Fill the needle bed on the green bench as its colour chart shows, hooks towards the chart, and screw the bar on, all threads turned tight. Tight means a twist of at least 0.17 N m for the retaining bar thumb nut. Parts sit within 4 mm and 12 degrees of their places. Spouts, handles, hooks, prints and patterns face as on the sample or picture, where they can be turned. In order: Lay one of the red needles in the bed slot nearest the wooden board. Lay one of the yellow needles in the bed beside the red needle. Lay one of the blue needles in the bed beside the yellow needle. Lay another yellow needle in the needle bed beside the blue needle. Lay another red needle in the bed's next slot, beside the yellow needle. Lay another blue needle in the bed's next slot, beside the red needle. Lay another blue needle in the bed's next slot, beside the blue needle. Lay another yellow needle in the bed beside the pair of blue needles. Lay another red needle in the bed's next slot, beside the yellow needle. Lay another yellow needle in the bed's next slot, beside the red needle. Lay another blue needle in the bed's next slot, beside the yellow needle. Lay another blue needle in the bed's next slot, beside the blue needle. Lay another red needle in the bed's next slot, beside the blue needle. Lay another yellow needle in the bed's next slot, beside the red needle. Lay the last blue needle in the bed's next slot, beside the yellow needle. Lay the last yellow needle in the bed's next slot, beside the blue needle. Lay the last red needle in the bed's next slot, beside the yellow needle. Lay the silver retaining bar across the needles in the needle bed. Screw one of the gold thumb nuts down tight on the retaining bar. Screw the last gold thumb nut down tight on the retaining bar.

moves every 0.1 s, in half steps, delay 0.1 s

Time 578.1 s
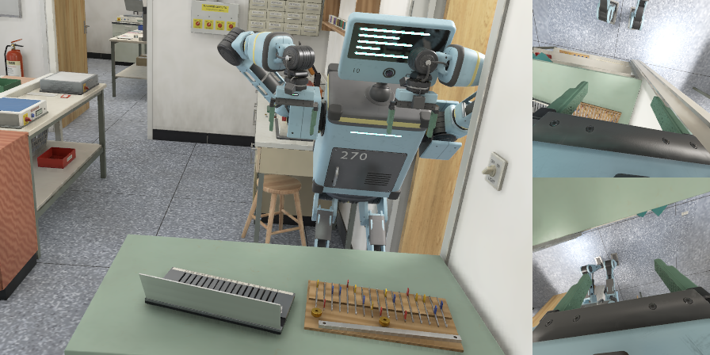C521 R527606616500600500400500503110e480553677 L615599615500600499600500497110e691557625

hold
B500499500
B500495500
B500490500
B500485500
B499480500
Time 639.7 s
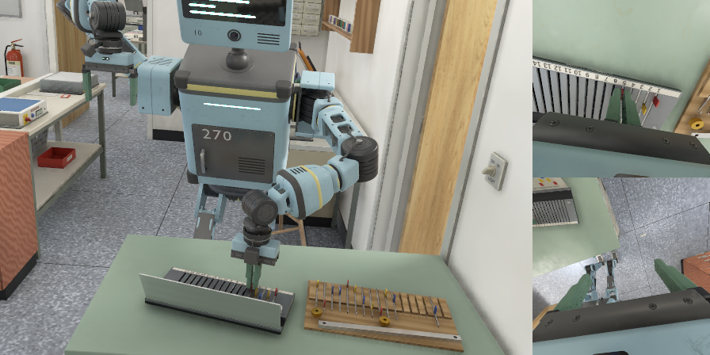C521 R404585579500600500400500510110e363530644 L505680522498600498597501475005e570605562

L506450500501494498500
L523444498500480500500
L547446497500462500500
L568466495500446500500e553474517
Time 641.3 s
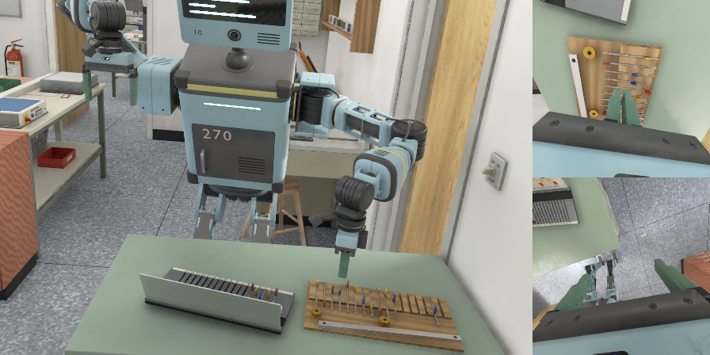C521 R404585579500600500400500510110e363530644 L563666518500600499519501598005e605595580

L585500493500430500503
L585500495500430500500
L583500495500430500500
L583500493500430500500
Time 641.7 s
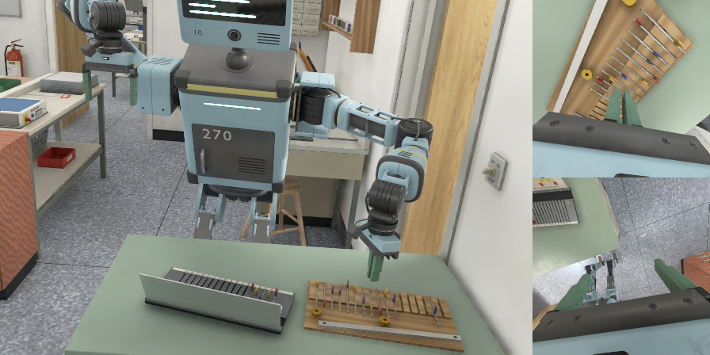C521 R404585579500600500400500510110e363530644 L581666517500600500467500594006e610595586

L585500493500430500500
L585500493498432499500
L585500493499432498500e508494509
L583500493499430498500
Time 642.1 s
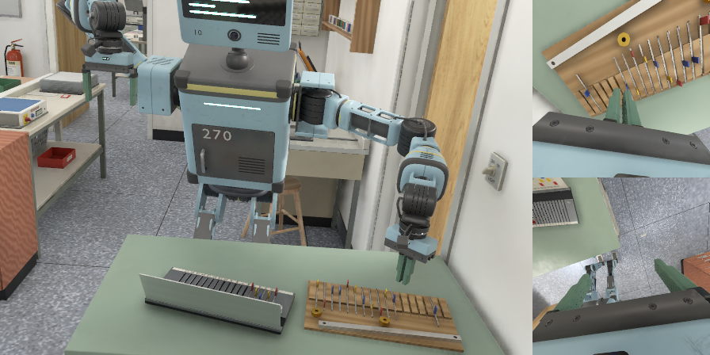C521 R404585579500600500400500510110e363530644 L599666515499600499424500565006e614596590

L583502493498430499500
L576518495500438500500
L564534495500450500500
L537540496498470499500
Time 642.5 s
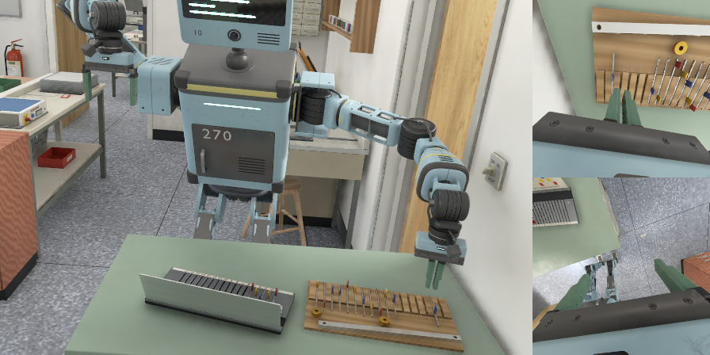C521 R404585579500600500400500510110e363530644 L616668514499600499402500522006e614596590

L515536500499488498500
L502522501
L500508500500500500500
hold
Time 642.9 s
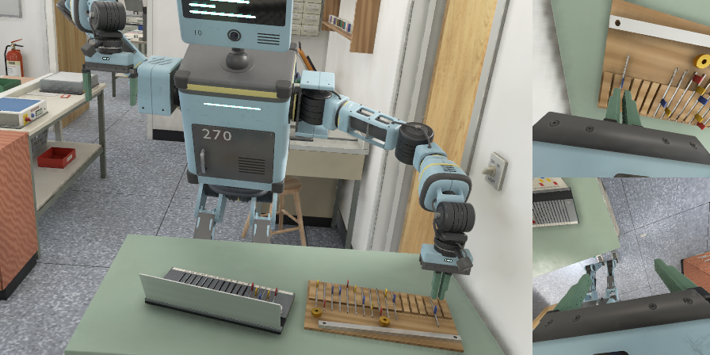C521 R404585579500600500400500510110e363530644 L619675514500600498401500513006e612599589

hold
L499508496
L498518493501500498500
L498526493
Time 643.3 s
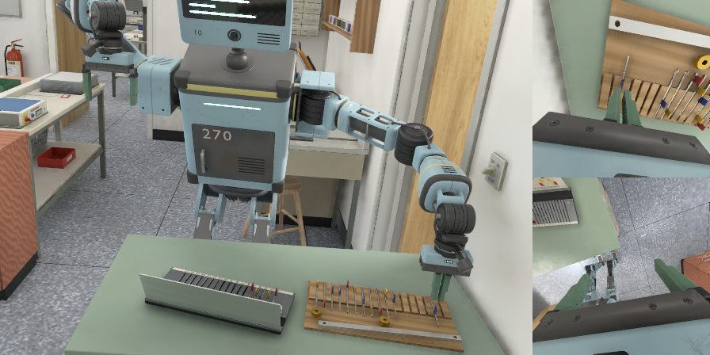C521 R404585579500600500400500510110e363530644 L619676513500600498401500513006e612600588

L500528494
L501526496
L500522500
L500512500
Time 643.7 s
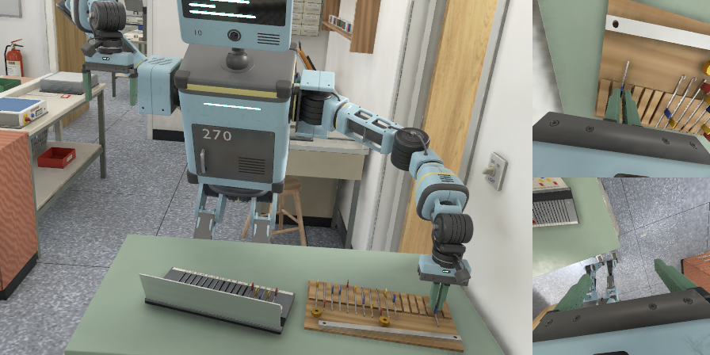C521 R404585579500600500400500510110e363530644 L619682512501600499401501513006e609603586

L500504500500498500494
hold
L500498500
L500484500
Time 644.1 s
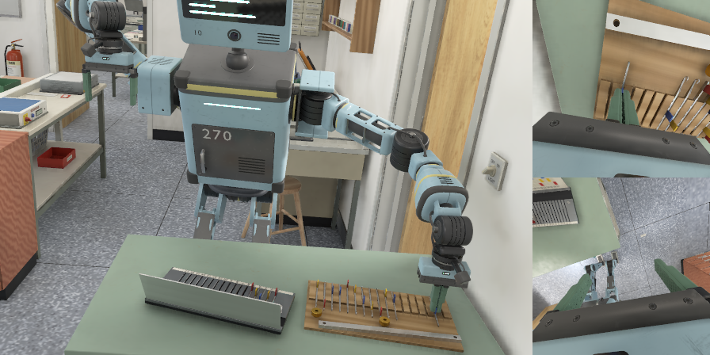C521 R404585579500600500400500510110e363530644 L619682512500600499401501512002e609603586

L500470500
L498456499500502500500
L494446500500506500500
L473444501500520500500
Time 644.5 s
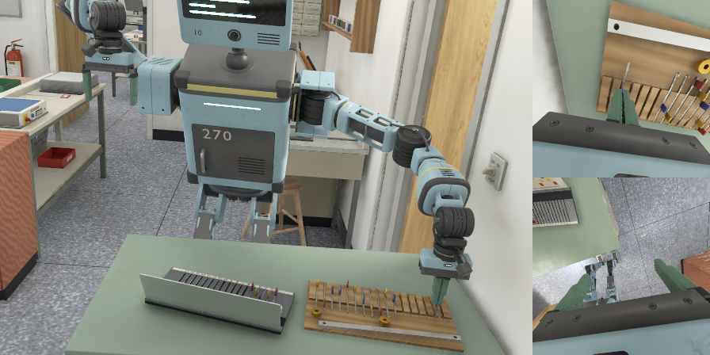C521 R404585579500600500400500510110e363530644 L619675512501600499401501513002e610601587

L450448500500538500500
L429466500502554501500e504478501
L416486501502564501500
L410498501502570501500
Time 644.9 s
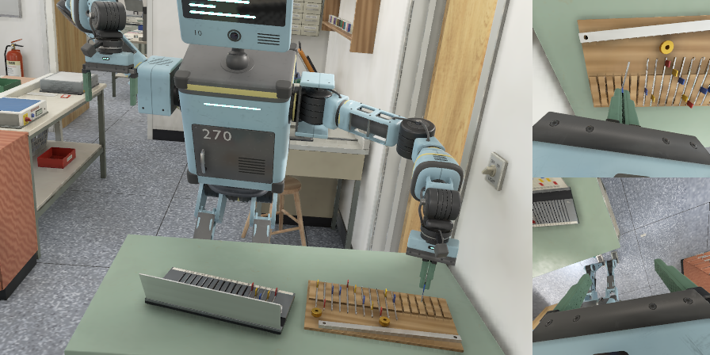C521 R404586579500600500400500510110e363530644 L607666512501600499410501543002e613596589

L411500499501570502500
L411500499502570501500
L410502501500570500500
L408500501500570500500
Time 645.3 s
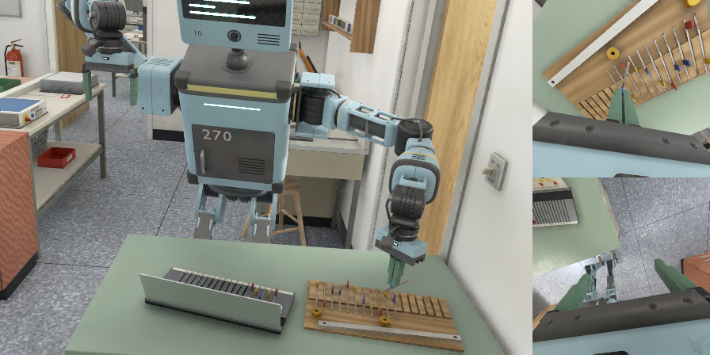C521 R404585579500600500400500510110e363531644 L588666512501600499443501582002e610595586

L410500501502570501500
L410500501502570501500e471496471
L410502501501570502500e470496473
L411500499499570502500e465498469
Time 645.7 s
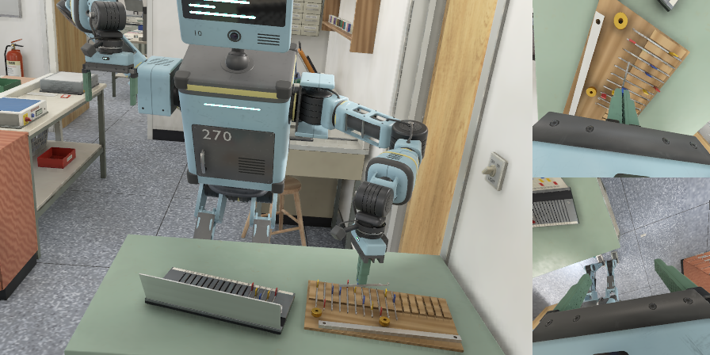C521 R404585579500600500400500510110e363531644 L568666513500600499493501600002e605596581

L411500499500570500500
L411500499500570500500
L412500502500570500500
L410500501500570500500
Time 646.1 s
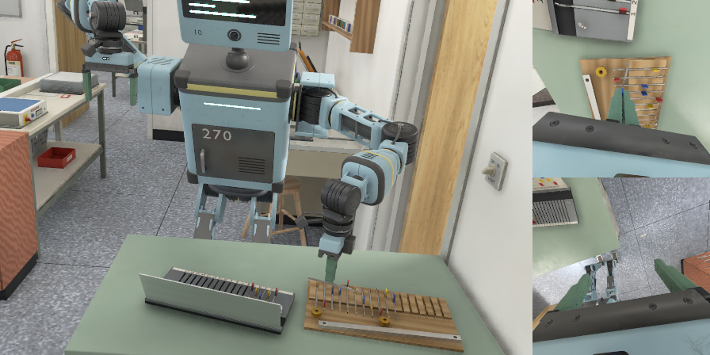C521 R404585579500600500400500510110e363530644 L549666513500600499544501590002e597596574

L411500499500570500500
L411500499500570500500
L411498499499570502500
L410500501499570502500
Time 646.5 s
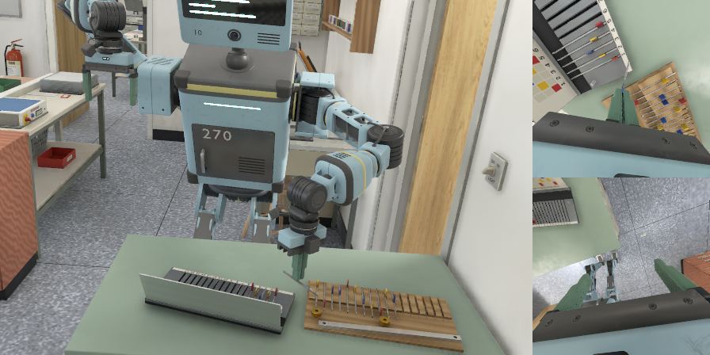C521 R404585579500600500400500510110e363530644 L527666513500600499586501550002e583597566

L410500501498570499500
L410500501498572499500e432496474
L413502500500570500500
L421518498499562502500
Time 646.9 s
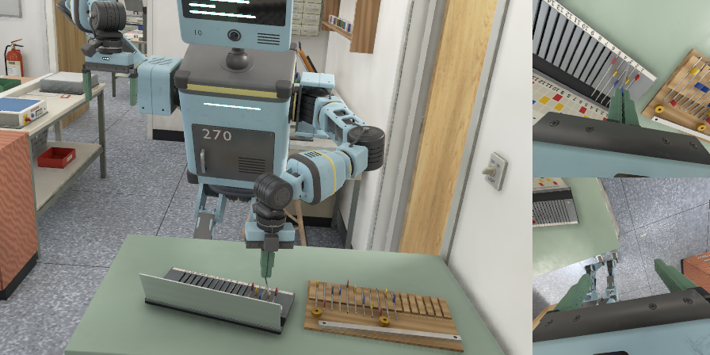C521 R404586579500600500400500510110e363530644 L510666513499600498600501506002e573597561

L435536500499550502500
L462544502500530500500
L485538500500512500500
L498522499
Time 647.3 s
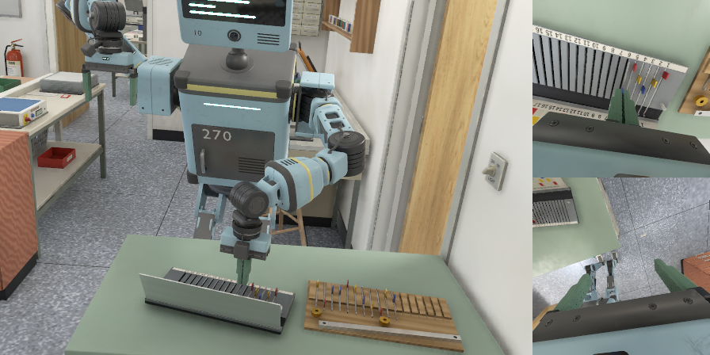C521 R404585579500600500400500510110e363530644 L499674513499600499597501476002e561601559

hold
hold
hold
L501506498496500501500
L499512498494500500500
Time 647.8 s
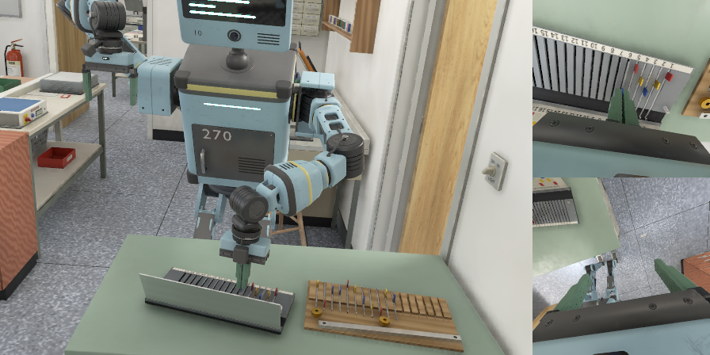C521 R404585579500600500400500510110e363530644 L499675513498600499597501475002e560602559

L499516498493500502500
L498514499493500502500
L501516498
L500514500
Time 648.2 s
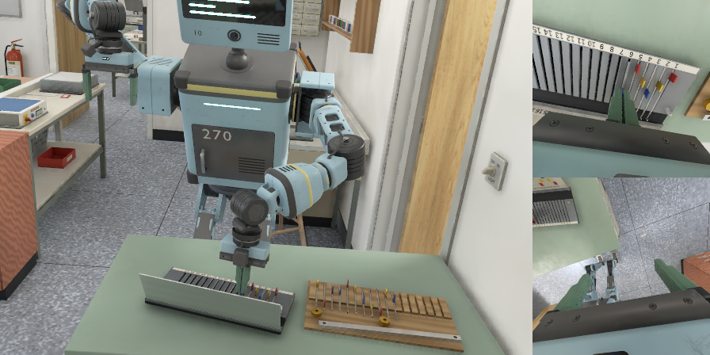C521 R404585579500600500400500510110e363530644 L499679512497600493597501475002e561604559

L503512505
L501508511
L502506507504500499500
L501506504507500498500
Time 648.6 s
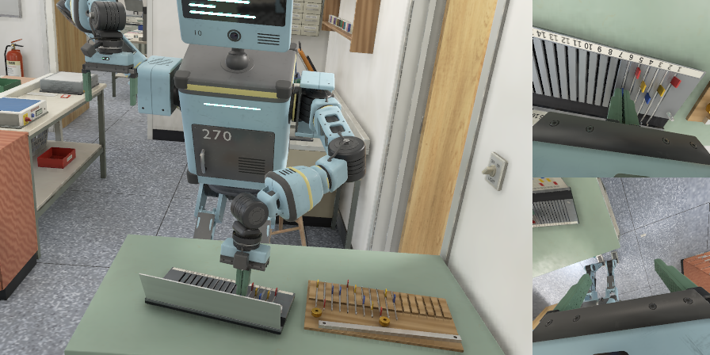C521 R404585579500600500400500510110e363530644 L499681513497600493597501475002e562605560

L499508504509500498500
L499508504
L499506504504500499500
L501506504
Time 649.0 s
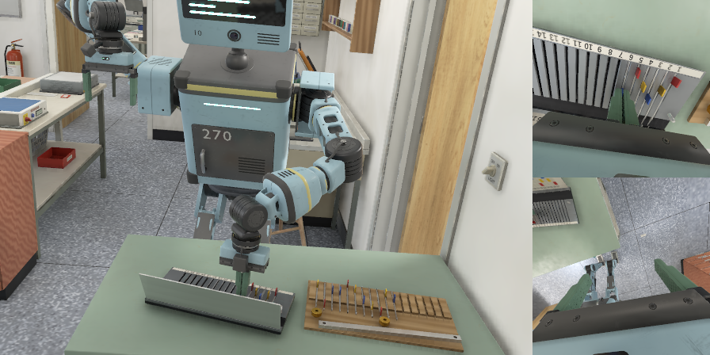C521 R404585579500600500400500510110e363530644 L499681513498600497597501475002e559605559

hold
hold
L501506504500500500510
L501506504500500500506
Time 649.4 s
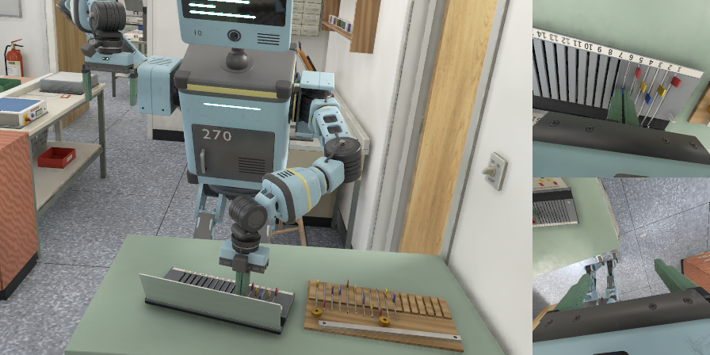C521 R404586579500600500400500510110e363530644 L499681513499600498597501475002e559606559

L499494502
L501474498
L501458498
L504446499500496500500
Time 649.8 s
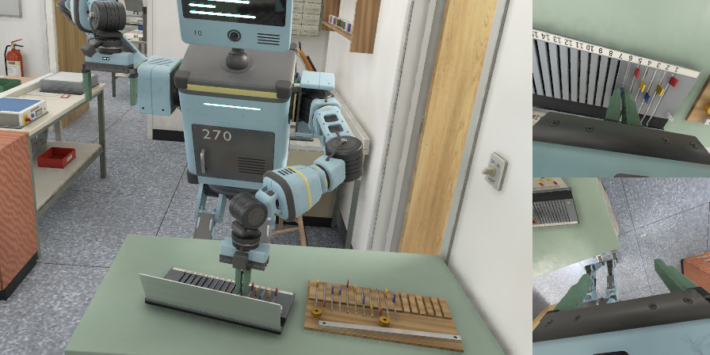C521 R404585579500600500400500510110e363530644 L499679513499600498597501475005e560605559

L516442501500482500500
L541446503500462500500
L561462505500442500500
L571480508502432501500
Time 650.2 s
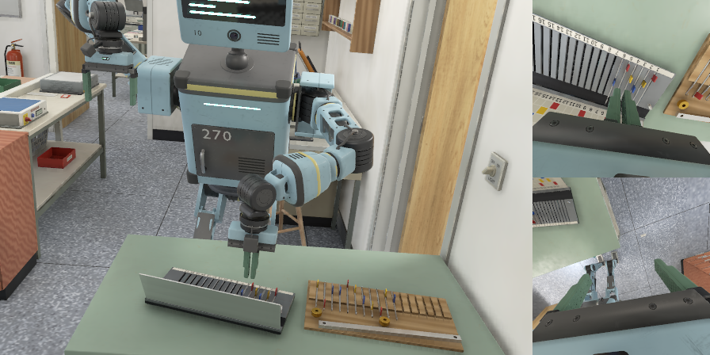C521 R404585579500600500400500510110e363530644 L507666514499600497600501501005e569598560

L574494509502426501500
L577500508502424499500e560490522
L577502508501426498500
L577500508500426500500
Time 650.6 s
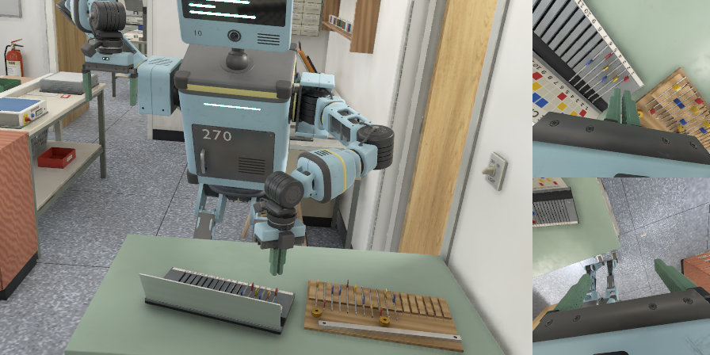C521 R404586579500600500400500510110e363531644 L521666515500600498588501547005e579596564

L576500509500426500500
L576500509502426501500
L577502508502424501500
L575502507500424500500
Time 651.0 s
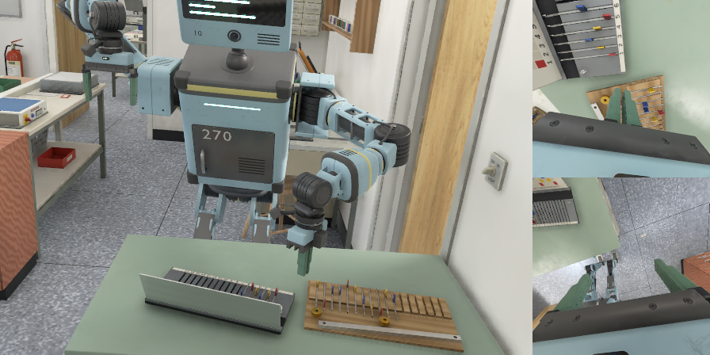C521 R404585579500600500400500510110e363531644 L538666517500600499550501587005e591596570

L574500509500426500500
L577498508500426500500e543492533
L577500508500426500500e539490532
L575500507500426500500
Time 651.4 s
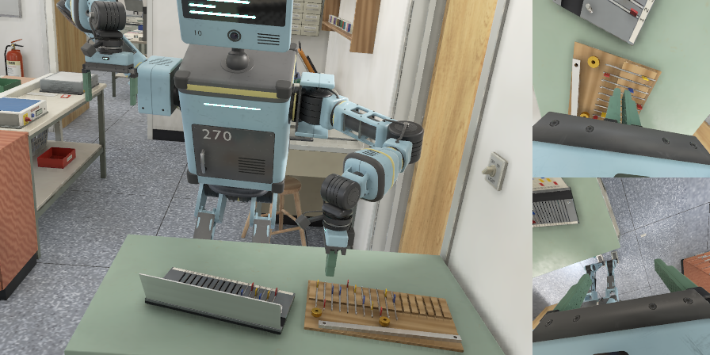C521 R404585579500600500400500510110e363531644 L554666519500600499497501600005e601596577

L576502509500426500500
L577500508500426500500
L575500507498424499504
L575500507499424498500
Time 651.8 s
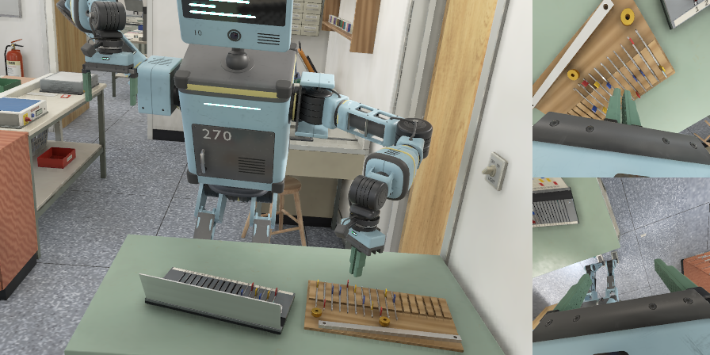C521 R404585579500600500400500510110e363530644 L571666521499600499444500583006e609595585

L577500508501426498500
L577500508500426500500
L573508508498428499500
L567524507498434499500
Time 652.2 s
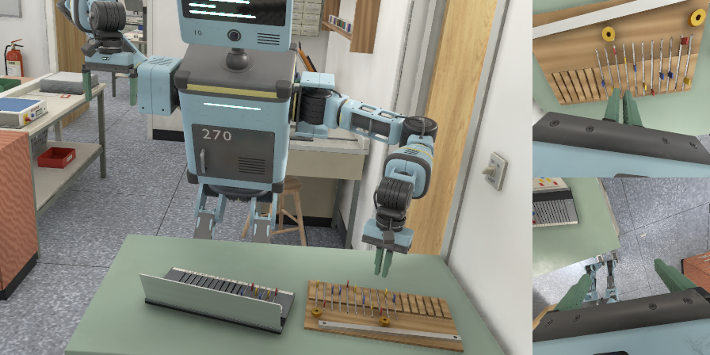C521 R404585579500600500400500510110e363530644 L587666522500600499409501541008e615595592

L551536504500452500500e506504508
L526542503500474500500
L508532500
hold
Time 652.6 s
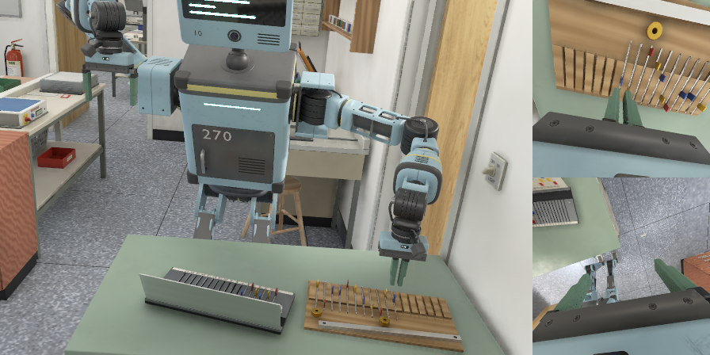C521 R404585579500600500400500510110e363531644 L596673523500600499401500512008e617596595

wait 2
L500500500
L500502500
L499510496
L500520492
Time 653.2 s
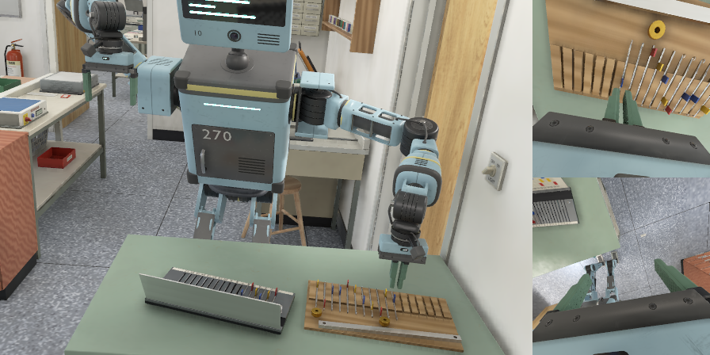C521 R404585579500600500400500510110e363531644 L596675523500600498401501512008e617597595

L498526491
L500530494
L501528496
L501522498
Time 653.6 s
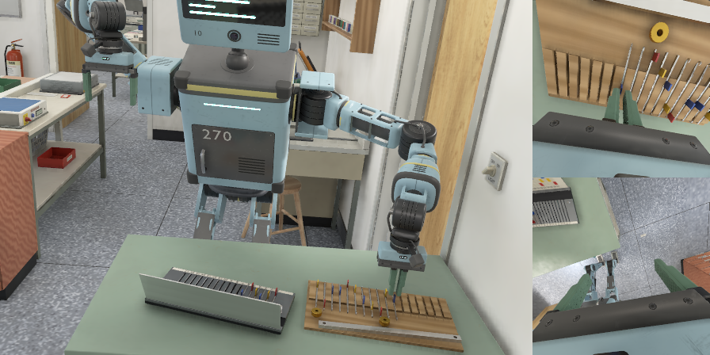C521 R404585579500600500400500510110e363531644 L596681521500600499401501512008e615600592

L500512500
L500504500500500500492
hold
hold
